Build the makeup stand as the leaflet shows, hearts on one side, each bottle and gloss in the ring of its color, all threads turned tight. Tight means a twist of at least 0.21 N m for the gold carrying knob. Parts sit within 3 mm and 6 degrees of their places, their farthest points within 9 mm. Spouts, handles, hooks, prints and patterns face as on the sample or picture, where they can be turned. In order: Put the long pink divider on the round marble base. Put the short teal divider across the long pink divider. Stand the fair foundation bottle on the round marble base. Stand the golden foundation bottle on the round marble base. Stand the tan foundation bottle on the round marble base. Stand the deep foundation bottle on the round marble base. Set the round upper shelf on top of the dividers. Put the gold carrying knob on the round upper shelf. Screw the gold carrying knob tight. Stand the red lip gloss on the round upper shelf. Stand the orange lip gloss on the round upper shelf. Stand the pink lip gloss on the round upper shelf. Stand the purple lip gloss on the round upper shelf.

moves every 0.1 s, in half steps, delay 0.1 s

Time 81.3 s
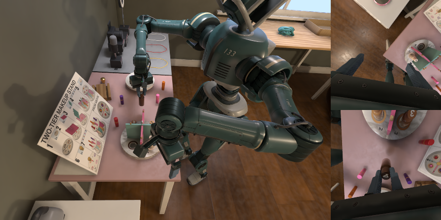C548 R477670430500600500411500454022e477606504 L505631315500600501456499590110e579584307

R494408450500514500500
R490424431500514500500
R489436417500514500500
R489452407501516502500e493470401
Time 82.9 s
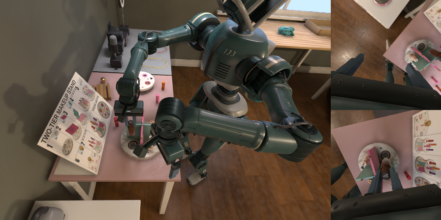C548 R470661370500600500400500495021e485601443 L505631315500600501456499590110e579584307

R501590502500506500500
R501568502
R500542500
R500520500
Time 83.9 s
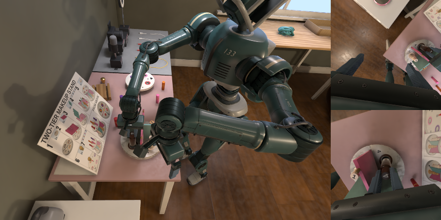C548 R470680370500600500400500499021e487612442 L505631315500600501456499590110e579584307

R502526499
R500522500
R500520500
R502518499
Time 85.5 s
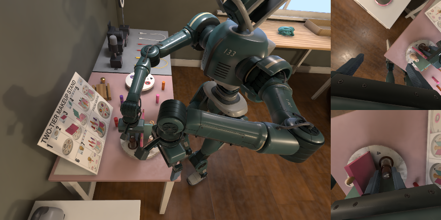C548 R471686370500600500400500499031e488615440 L506631313500600501456499590110e580584307

R498428501500504500500 L520500459
R499406508500506500506 L513500473
R494398526500508500500 L506500488
R493410549500508500500
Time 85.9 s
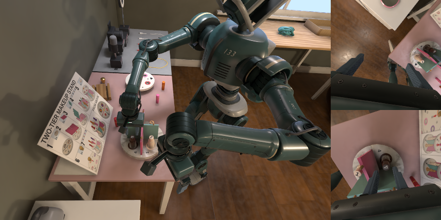C548 R471672370500600500400500501038e485608443 L510631304500600501456499590110e584585305

R489442577500510500500
R486476597500510497500
R484502608500512497500
R485518612502512499500
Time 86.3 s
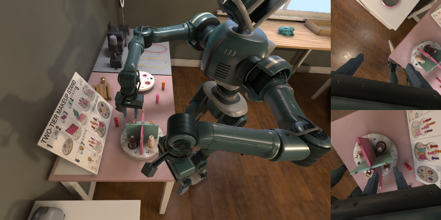C548 R468659385499600500400499508037e477601459 L510631304500600501456499590110e585585305

R486528611502514499500
R488530610502514499500
R490528609500514500500
R497528608500514500500
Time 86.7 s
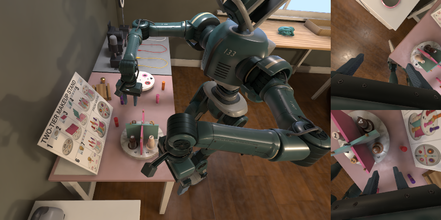C548 R465663409500600500402500518037e474603483 L510631304500600501456499590110e585585305

R504528608502514499500
R512528609502514499500
R522528605500514500500
R530528607500514500500
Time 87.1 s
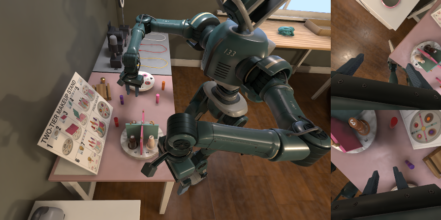C548 R466669432500600500404500528037e477605505 L510631304500600501456499590110e585585305

R538526601499514498500
R544528602500514497500
R546526598502512499500
R546526598502512499500
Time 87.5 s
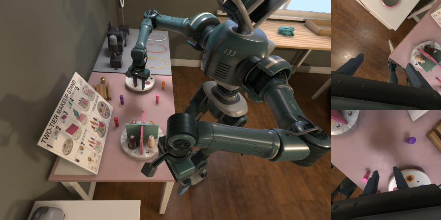C548 R472675451500600499407500537037e488606526 L510631304500600501456499590110e585585305

R549530598500510500500
R547532597500508500500
R543536587502508499500
R535542573502506499500
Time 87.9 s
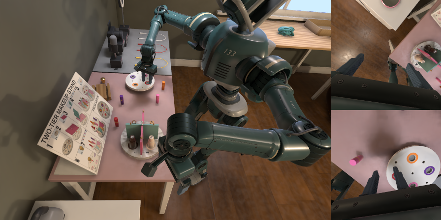C548 R483682475500600500411500545037e504604543 L510631304500600501456499590110e585585305

R520540545
R510534520
R502520503
R500508500
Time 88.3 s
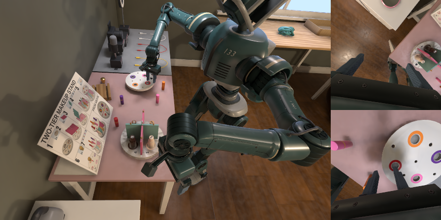C548 R488690486500600500412500547037e511603549 L510631304500600501456499590110e585585305

hold
hold
R497514502500502500500
R494526505
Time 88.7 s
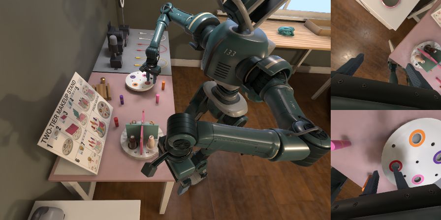C548 R488691486500600501412500547037e511603548 L510631304500600501456499590110e585585305

R494530505
R497526502
R501522502
R500518500
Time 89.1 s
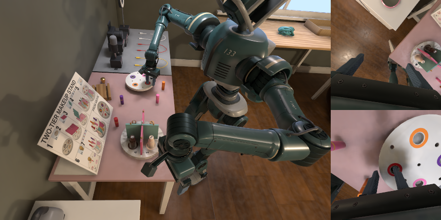C548 R487696486500600500412500548037e509604547 L510631304500600501456499590110e585585305

R500510500
R500504500
hold
hold
R500500500500500500462
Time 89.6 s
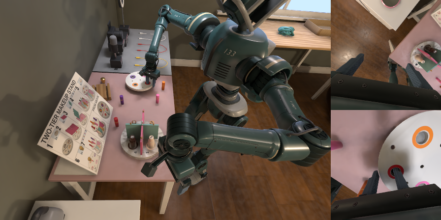C548 R487699487500600501412500548037e508605546 L510631304500600501456499590110e585585305

hold
hold
hold
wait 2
R500480497
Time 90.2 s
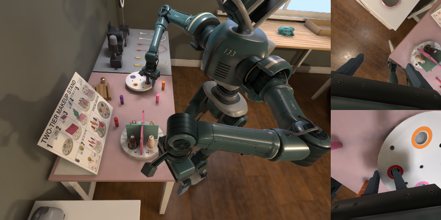C548 R487699487500600501412500548033e508605546 L510631304500600501456499590110e585585305

R500458493500502500500
R496434474
R494420450501504502500
R493424426501506502500e456500470
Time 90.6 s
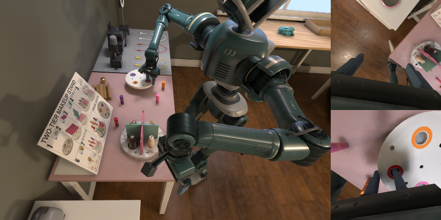C548 R487692484501600500413500549033e509604547 L510631304500600501456499590110e585585305

R493442411501506502500e434504449
R493454401500506503500e424506432
R494462399500508503500
R494466396498508501500
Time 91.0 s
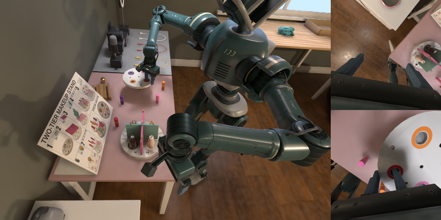C548 R486678466500600500415500553032e497604537 L510631304500600501456499590110e585585305

R494466396500508500500
R493466394501508502500
R493466394501510502500e447496395
R494466396500510503500e457488396
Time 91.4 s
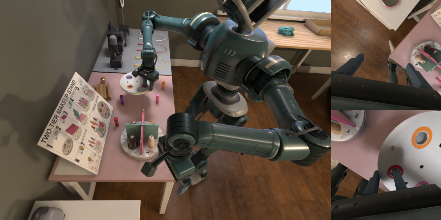C548 R485672447501600500418501558032e483606518 L510631304500600501456499590110e585585305

R493464394500508503500
R494466399500508503500
R495466397500508503500
R495466397501508502500
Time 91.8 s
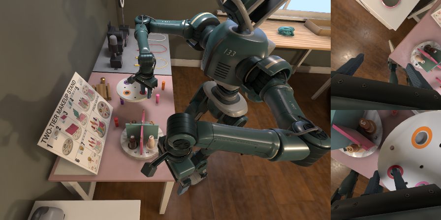C548 R484665424501600500423500563032e475604495 L510631304500600501456499590110e585585305

R494466396501508502500
R493468394501508502500
R492470397500506503500
R494478406500504503500
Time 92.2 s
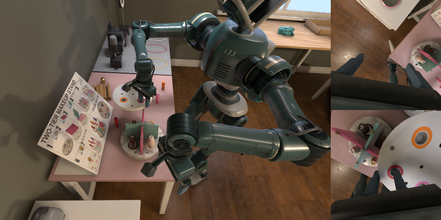C548 R483658402501600501427500568032e474602473 L510631304500600501456499590110e585585305

R496490419500504503500
R497506448
R497518475
R498516494
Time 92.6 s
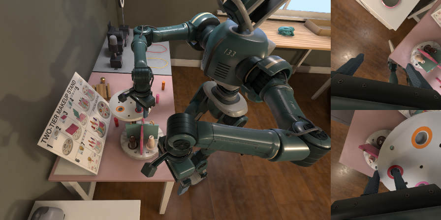C548 R482655382501600501429500571032e478601456 L510631304500600501456499590110e585585305

hold
hold
hold
R510500490
R524502475
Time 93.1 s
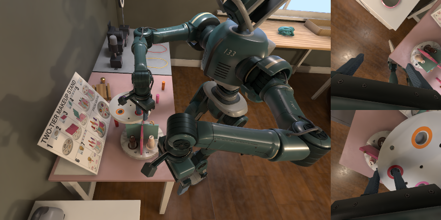C548 R482657381500600500429500571032e479602456 L510631304500600501456499590110e585585305

R543506457504500502500 L502500499
R556508447
R557512446
R546518454
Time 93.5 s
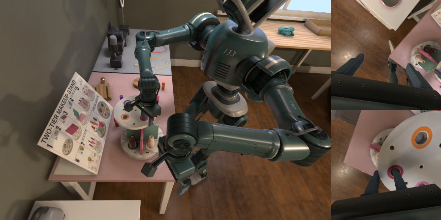C548 R488658375500600502429499571032e483603446 L510631304500600501456499590110e585585305

R526524474
R510526490
R502522499
R501520502
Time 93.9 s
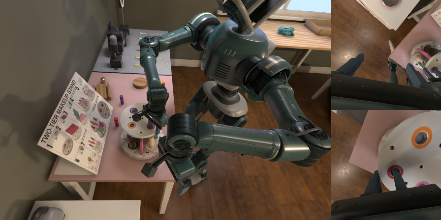C548 R496664367500600502429499571032e487605440 L510631304500600501456499590110e585585305

R501520502
R500520500
R500518500
R501516502
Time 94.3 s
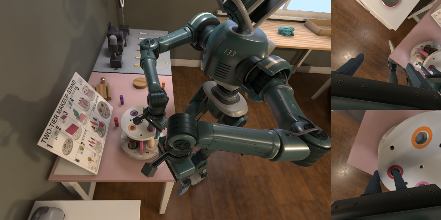C548 R497668367500600502429499571032e487608440 L510631304500600501456499590110e585585305

R502512499
hold
R502508499
hold
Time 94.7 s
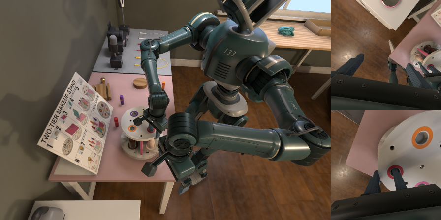C548 R497670367498600502429497571033e487608439 L510631304500600501456499590110e585585305

R502508499499500496510
R500504500499500496504
R501500502500500497500
R500496503500500500500
